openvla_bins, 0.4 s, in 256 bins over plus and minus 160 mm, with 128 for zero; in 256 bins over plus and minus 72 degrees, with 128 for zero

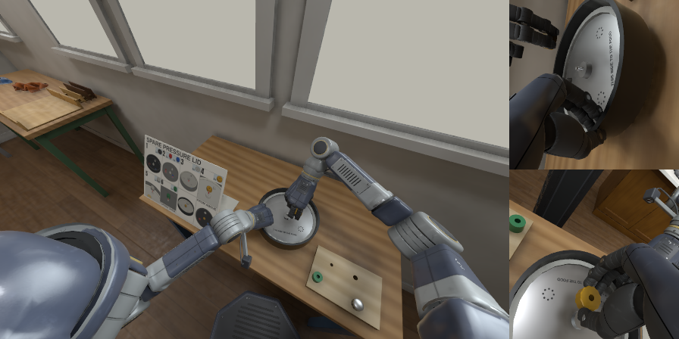R 154 150 605, 0 67 74, -62 58 -52, 24, tips 15 26 124, 24 65 125, 6 64 126, -10 43 56, -22 41 51. L 17 199 647, -12 31 94, -96 22 -20, 0, tips 15 -40 124, 24 -54 125, 6 -53 125, -10 -42 56, -22 -42 51. Base. Camera 1557, 0 -67 -74

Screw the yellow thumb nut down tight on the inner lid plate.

117 118 138 127 109 107 23 128 128 128 128 128 128 128 128 128 128 128 128 128 128 128 128 128 128 128 128 128 0 128 128 128 128 128 128 128 128 128 128 128 128 128 128 128 128 128 128
